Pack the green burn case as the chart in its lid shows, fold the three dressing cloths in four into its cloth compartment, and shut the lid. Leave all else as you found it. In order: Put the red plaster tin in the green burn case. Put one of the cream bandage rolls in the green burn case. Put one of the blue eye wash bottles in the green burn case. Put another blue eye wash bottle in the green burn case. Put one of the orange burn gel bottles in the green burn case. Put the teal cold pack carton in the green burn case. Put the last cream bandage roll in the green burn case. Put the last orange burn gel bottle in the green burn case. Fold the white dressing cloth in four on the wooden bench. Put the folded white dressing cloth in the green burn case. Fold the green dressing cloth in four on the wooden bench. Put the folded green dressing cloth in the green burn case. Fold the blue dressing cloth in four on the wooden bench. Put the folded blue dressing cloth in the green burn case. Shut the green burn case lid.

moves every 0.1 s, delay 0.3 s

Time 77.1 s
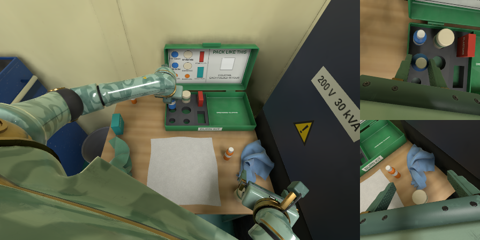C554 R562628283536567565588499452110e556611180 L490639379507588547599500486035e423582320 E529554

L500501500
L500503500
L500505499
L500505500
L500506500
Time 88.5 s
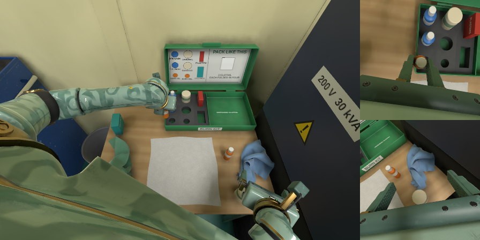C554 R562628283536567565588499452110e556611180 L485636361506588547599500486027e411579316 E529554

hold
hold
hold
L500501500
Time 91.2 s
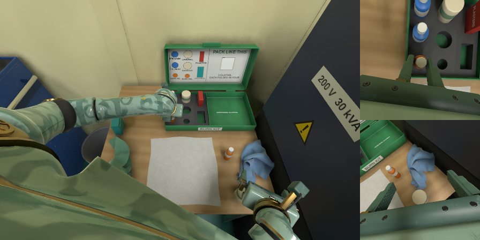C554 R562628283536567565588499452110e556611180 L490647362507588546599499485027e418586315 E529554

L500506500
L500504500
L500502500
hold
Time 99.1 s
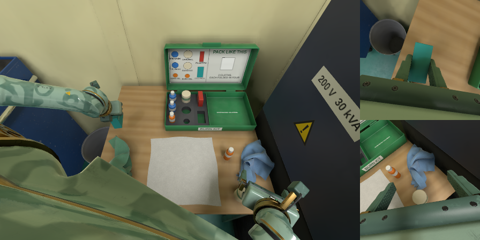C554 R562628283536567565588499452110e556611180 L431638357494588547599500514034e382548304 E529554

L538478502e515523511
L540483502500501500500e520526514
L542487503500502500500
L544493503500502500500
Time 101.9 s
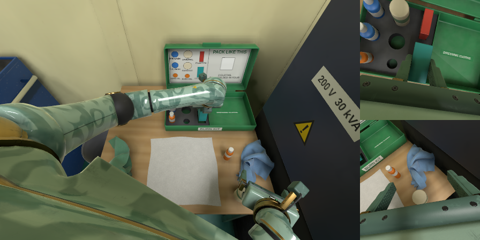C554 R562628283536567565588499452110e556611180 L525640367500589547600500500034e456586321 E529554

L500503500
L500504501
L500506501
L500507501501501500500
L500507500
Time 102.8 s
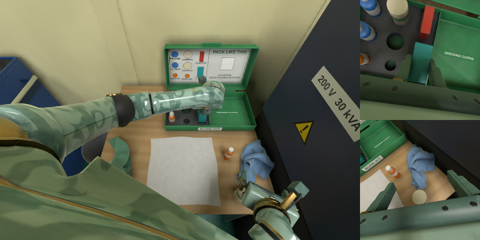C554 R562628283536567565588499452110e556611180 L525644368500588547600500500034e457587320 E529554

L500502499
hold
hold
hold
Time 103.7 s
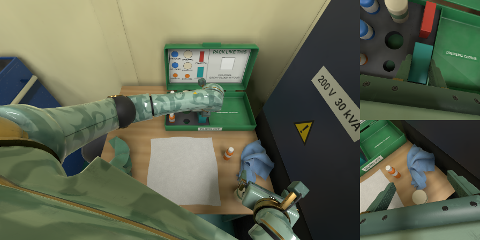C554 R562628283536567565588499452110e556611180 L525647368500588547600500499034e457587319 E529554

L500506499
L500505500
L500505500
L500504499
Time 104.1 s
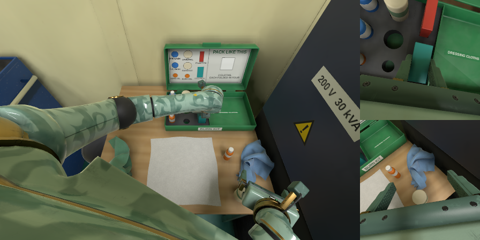C554 R562628283536567565588499452110e556611180 L525649368500588547600500500034e457588319 E529554

L500502499
hold
hold
L500501500499500500510
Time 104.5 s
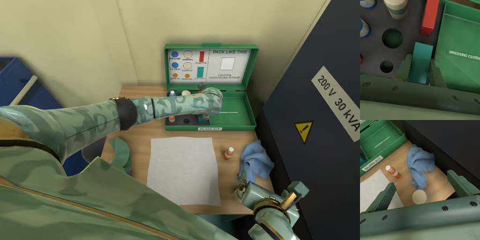C554 R562628283536567565588499452110e556611180 L525651368500588547600500500034e458588318 E529554

L500501500499500500509
L500500500
hold
hold
hold
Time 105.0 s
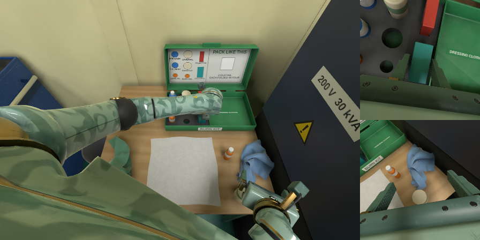C554 R562628283536567565588499452110e556611180 L525652368500588547600500499043e458588318 E529554

R499500499499499500494 L500497499
R498501498498498501488 L500494497
R496502496497497501500 L500489495
R495504494496495502493 L499485494
R494505492494494502500 L499481492e493497504
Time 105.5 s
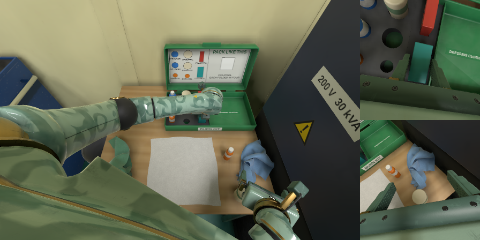C554 R562628283535568565588499453099e556611180 L525651368500588547600500499043e458588318 E529554

R494506491493494503494 L497479490500500500505
R493506491492493503500 L492479488500502501500
R492506491492493503494 L485482486499504501503
R492505491493493502500 L477486484498505501500
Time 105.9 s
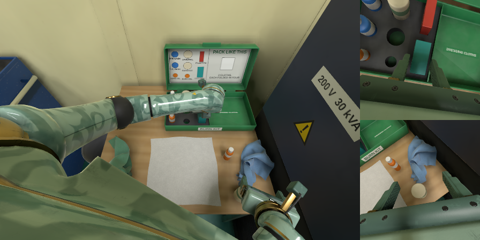C554 R560631280528574561592499460085e557611178 L525643364500588547600500499048e455588320 E529554

R492506491493493503494 L471489483497507501503
R493506491492493503500 L467490481496508501500
R493506491492493503500 L465491480496508501503
R493506492493493502500e504500502 L464491480496508501500e458489499
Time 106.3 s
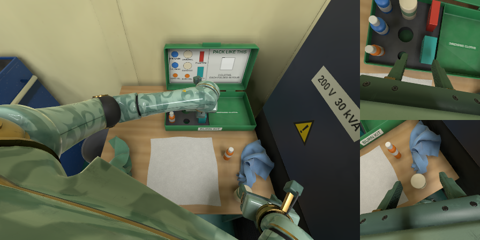C554 R557633277520580556595498469073e557610178 L518637359503589545600501493054e447588320 E529554

R494507494494494502500 L464492480496509501503e457486499
R496508497496496502500 L464492479496509501500
R498510500497497501500 L465492480496509501500
R500510502 L468492482496508501500
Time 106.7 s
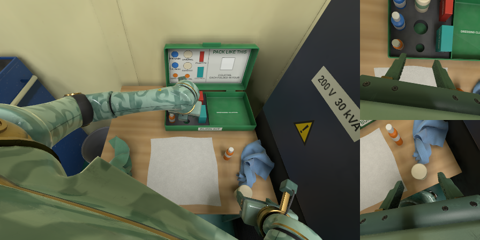C554 R554636273512586549598499479073e557611178 L504633350507591540598501481060e430586319 E529554

R500509504 L472493485497507501500
R500507503 L480495488498505501500
R500504502 L487497492
L494499496499501500500
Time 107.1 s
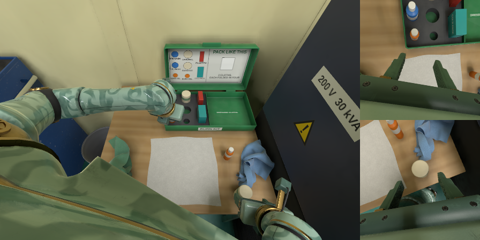C554 R553640274509588546598500482073e559611180 L490629343511593535595500469060e413579318 E529554

hold
hold
hold
hold
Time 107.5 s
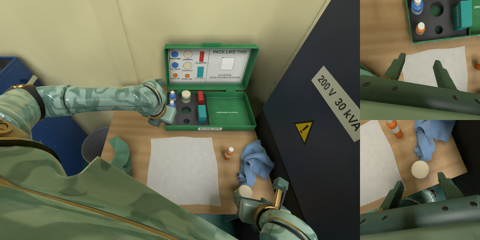C554 R553641274509588547598500482073e559611180 L485628340512594533594500465060e406575316 E529554

R500502501
R500504503
R501508505
R501511506
R501514507499500501500
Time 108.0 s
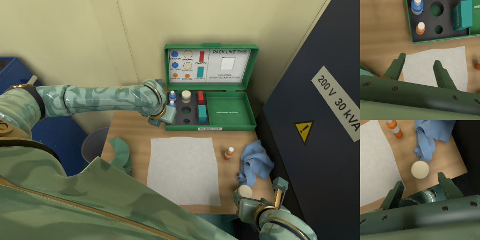C554 R553642275509588546598500482073e560611180 L485628340512594533594500466060e406575316 E529554

R501516508
R501515508
R501513507
R500509505
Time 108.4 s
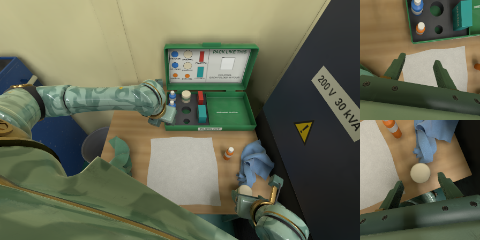C554 R554647277508589546598500482073e561611182 L485628340512594533594500466060e406575316 E529554

R500505503
R500502501
hold
hold
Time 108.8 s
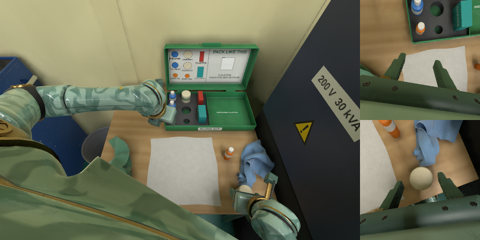C554 R554652280508589546598500482073e562612185 L485628340512594533594500466060e406575316 E529554

R501500501500500500487
R502500501
R502501502
R502501502501500500500
R502501502
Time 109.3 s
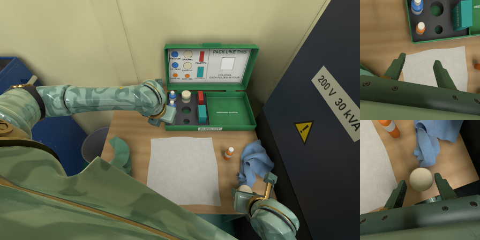C554 R554652281508589546598500482060e562612185 L485628340512594533594500466060e407575316 E529554

hold
hold
hold
R500500500500499499495
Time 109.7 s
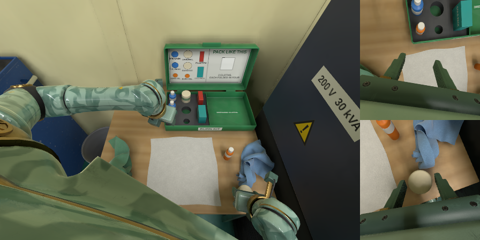C554 R555653281508588546598500482060e563612185 L485628340512594533594500466060e406575316 E529554

hold
R500500500500500500495
hold
R500499500500500500495
R500499500500500500500
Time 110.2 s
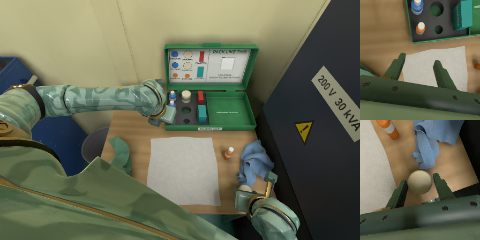C554 R555653282508588547599500483055e563612186 L485628340512594533594500466060e406575316 E529554

R500499500500500500495
hold
hold
hold
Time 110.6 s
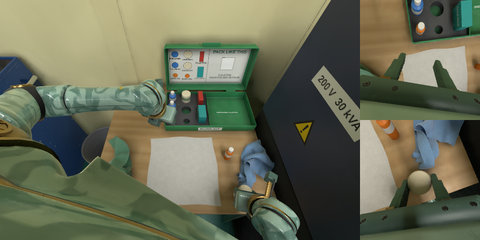C554 R555653282508588546598500483045e563612186 L485628340512594533594500466060e406575316 E529554

R500497500500500500495
R500493500
R500487501
R500481502500500500505
R500476504e494502509
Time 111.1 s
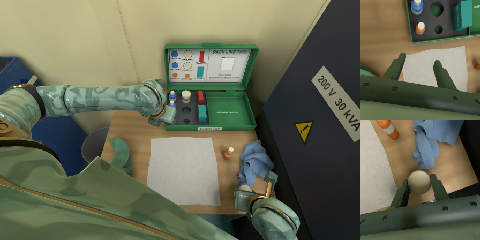C554 R555652282508588546598500483043e562612186 L485628340512594533594500466060e406575316 E529554

R499471507500501500500e490503514
R499468512500503500500
R497466516500504500500
R496468518500504500500
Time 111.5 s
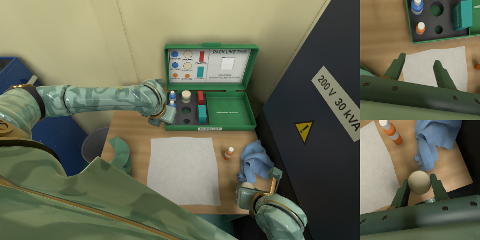C554 R555645283508588546598500483043e561613188 L485628340512594533594500466060e406575316 E529554

R497471518500503500500
R498479515500503500500
R498486510
hold
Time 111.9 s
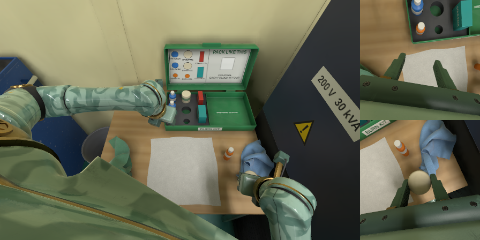C554 R554631290510588546597500477043e549615202 L485629340512594533594500466060e407575316 E529554

hold
hold
R500499500e508501501
Re518501502
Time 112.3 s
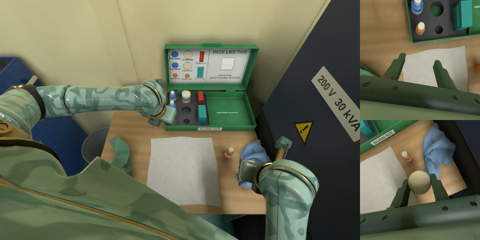C554 R554626293511588545597500475043e545614207 L485629340512594533594500466060e407575316 E529554

Re523501502
hold
hold
hold
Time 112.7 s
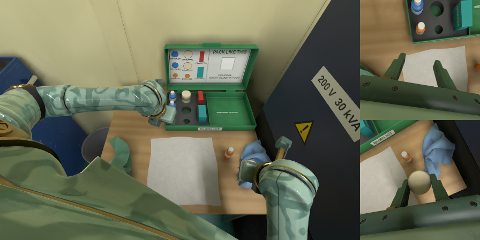C554 R554625293511588546597500475043e549614207 L485629340512594533594500466060e407575316 E529554

hold
hold
B500500501
B499501509
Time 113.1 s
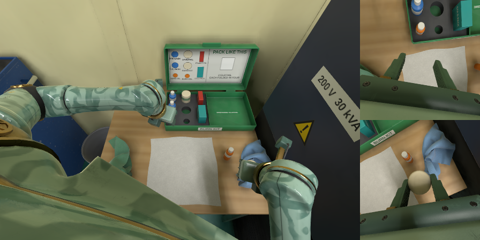C554 R554626293511588546597500475043e553615207 L485629340512594533594500466060e407575316 E529554

B497502524
B496503540
B495504553
B493506563
B492506571
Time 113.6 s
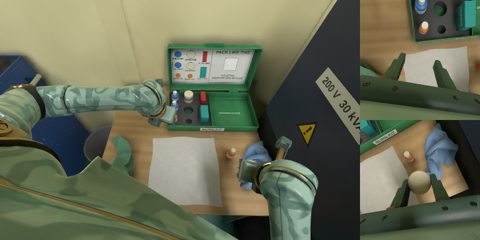C554 R553626293511588546597501475043e552615207 L485629340512594533594500466060e406575316 E529554

B492506574
B493506573
B493506568
R501500500 B494505559
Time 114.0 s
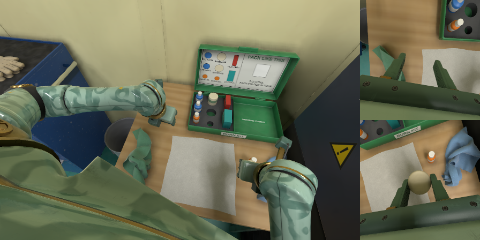C554 R554626293511588545597500475043e552615207 L485629340512594533594500466060e406575316 E529554

B495504547
B497503532
B498502516
B500506510
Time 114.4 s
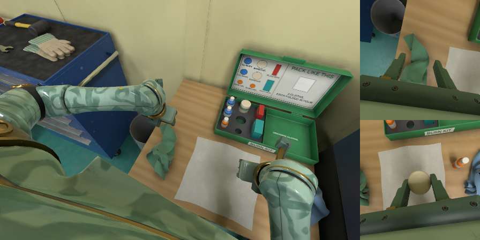C554 R554626293511588545597500475043e553615207 L485629340512594533594500466060e407575316 E529554

B501516515
L498500501 B501526523
B500531527
B500527525
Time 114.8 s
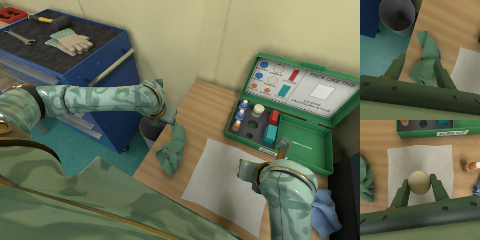C554 R554626293511588546597501475043e552615207 L485628340512594533594500466060e406575316 E529554

B501517516
L503498497500500501500
L503499498
hold
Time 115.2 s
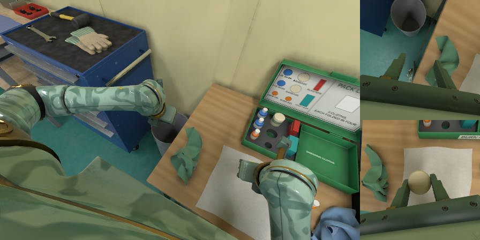C554 R554625293512588545597500475043e554614206 L486629340512594532594500466060e408575315 E529554

hold
hold
hold
hold
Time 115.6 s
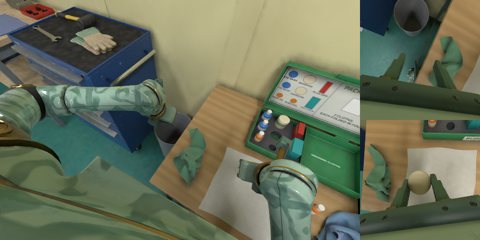C554 R554626293511588546597501475043e552615207 L485628340511594532594500466060e406575316 E529554

E491501
E468502
E435503
E403504
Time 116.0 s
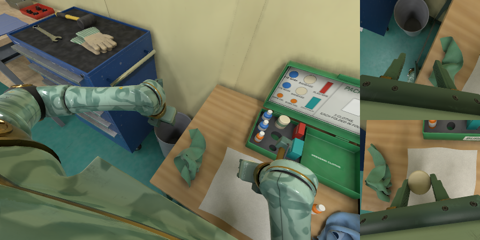C554 R554626293511588546597500475043e552615207 L485628340512594532594500466060e406575316 E529554

E384505
E382505
E400504
E433503
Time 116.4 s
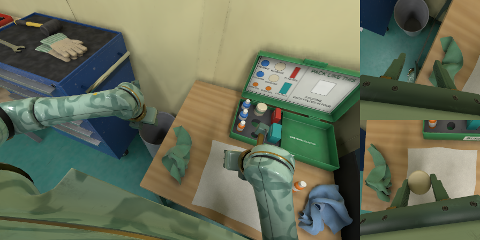C555 R540625303501588547600500496043e556614219 L463628335505594534599500486060e391575295 E517555

hold
hold
hold
hold
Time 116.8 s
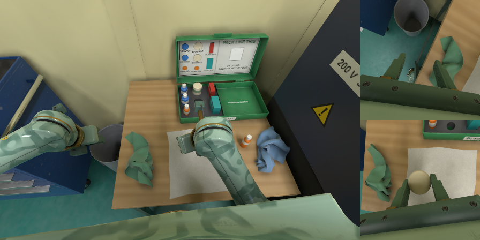C556 R505625314481588543592500539043e556614245 L422628309490594533596500530060e374574243 E491556

hold
hold
R501500504
R503500510500501500500
R505501519500503500500
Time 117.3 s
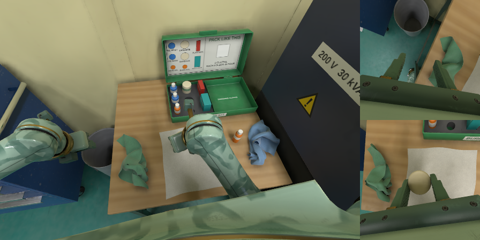C556 R501625314479588542590500544043e556614247 L419628306488594532594500534060e374574237 E489556

R506502527500504500500
R508503535500504500500
R509503540501505500500
R510504542501505500500e504495530
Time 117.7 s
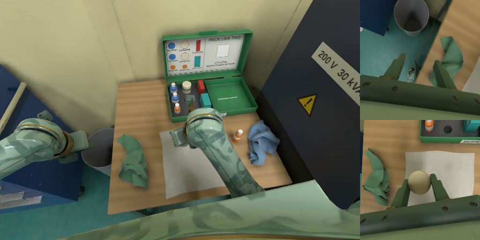C556 R503626320480588542591500541043e555614250 L419628306488594532594500534060e374574237 E489556

R510503542500505500500e504493531
R510503542500505500500
R510503541501505500500
R510504541501505500500
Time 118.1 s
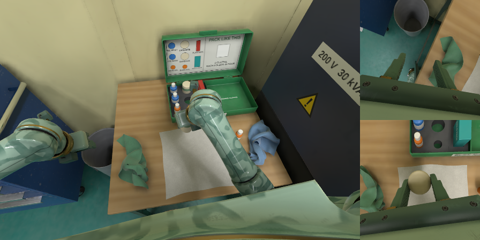C556 R506627337484588544594500535043e555612261 L419628306488594532594500534060e374574237 E489556

R509504542501505500500
R506506542500504500500
R504508541500503500500
R501510539
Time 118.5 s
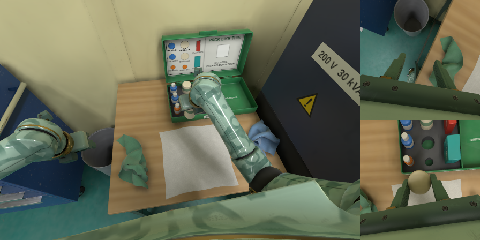C556 R510629354487589545596500528043e555609273 L419628306488594532594500534060e374574237 E489556

R499512536501501500500
R497512532
R497511528
R497508522
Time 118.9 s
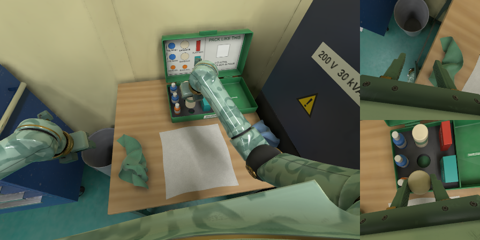C556 R511633371489589545597500524043e554602285 L419628306488594532594500534060e374574237 E489556

R498506516
R498503510
R499502506
R500501503
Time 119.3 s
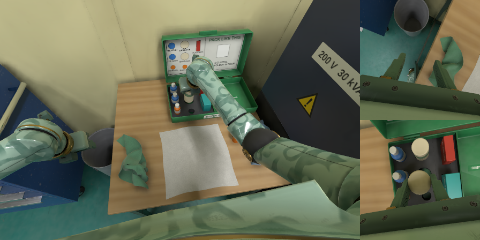C556 R510638382489589545597500524043e552596294 L419628306488594532594500534060e374574237 E489556

hold
hold
hold
hold
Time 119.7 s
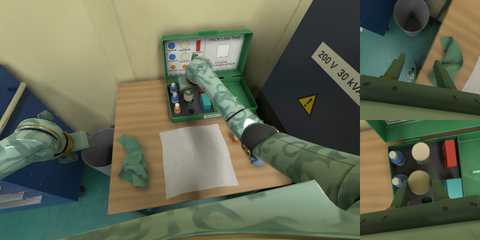C556 R510639385489588546597500524043e551594296 L419628306488594532594500534060e374574237 E489556

R500501500
R501502501
R502504502
R502506503
R502508502
R502508502
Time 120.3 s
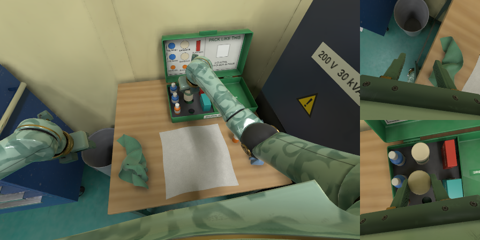C556 R511640385489588546597500524043e551594297 L419628306488594532594500534060e374574237 E489556

R502506501
R501503500
hold
hold
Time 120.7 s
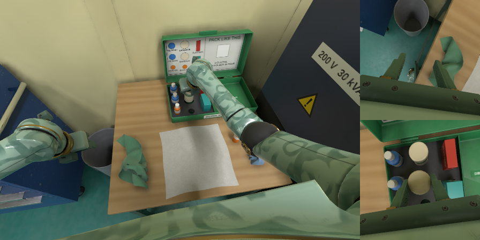C556 R511643386489588546597499524043e551593297 L419628306488594532594500534060e374574237 E489556

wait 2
R500500500
R500501500
R500503500
R500504500
R500504500
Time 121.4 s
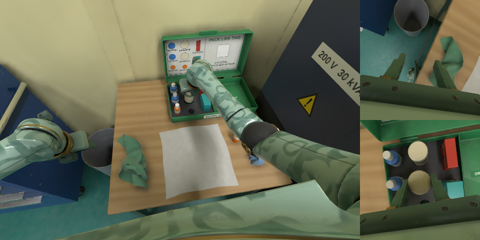C556 R511644386489588546597500524043e551593297 L419628306488594532594500534060e374574237 E489556

R500503500
R500503499
hold
hold
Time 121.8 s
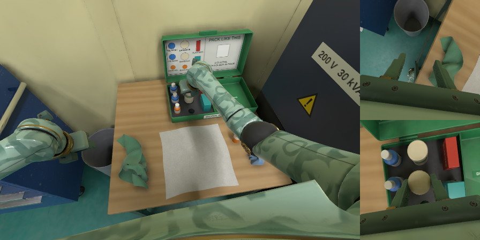C556 R511645386489588546597500524043e551593297 L419628306488594532594500534060e374574237 E489556

hold
hold
hold
hold
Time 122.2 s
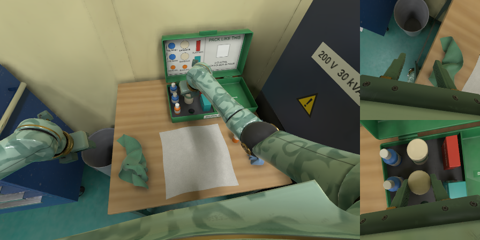C556 R511646386489588546597500524043e551593297 L419628306488594532594500534060e374574237 E489556

R500501500
R500502500
R500503500
R500505500
R501507500
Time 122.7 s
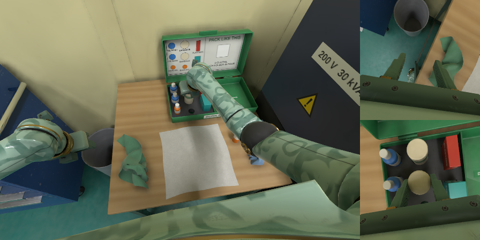C556 R511647386489588546597500524043e550593297 L419628306488594532594500534060e374574237 E489556

R501507500
R500506500
R500506500
R500505500
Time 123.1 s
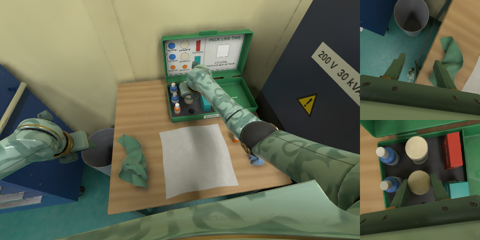C556 R511649386489588546597500524043e550593297 L419628306488594532594500534060e374574237 E489556

hold
hold
R500501500500500501511
hold
